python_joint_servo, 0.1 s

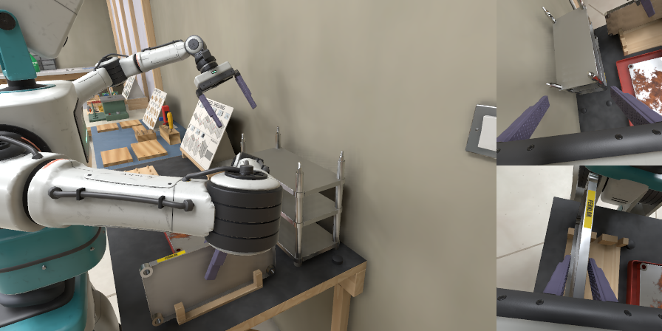R joints 84 36 -101 101 106 -84 -120, 332 -129 98, -43 6 -90, -3 100 8, 36. L joints 112 52 -97 80 118 -72 -65, 588 232 360, 30 -46 -83, -95 -3 -32, 128. Torso joints 383. Base. Camera 192 -678 582, 39 84 -38, 89 -44 -5
right.servo_j([1.458, 0.621, -1.764, 1.770, 1.858, -1.469, -2.088])
right.gripper.move(0.036)
left.servo_j([1.947, 0.906, -1.699, 1.396, 2.051, -1.263, -1.139])
left.gripper.move(0.128)
torso.move(0.383)
base.move(0.000, 0.000, 0.000)

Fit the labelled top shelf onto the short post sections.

right.servo_j([1.455, 0.621, -1.765, 1.773, 1.853, -1.464, -2.086])
right.gripper.move(0.000)
left.servo_j([1.947, 0.906, -1.699, 1.397, 2.050, -1.262, -1.139])
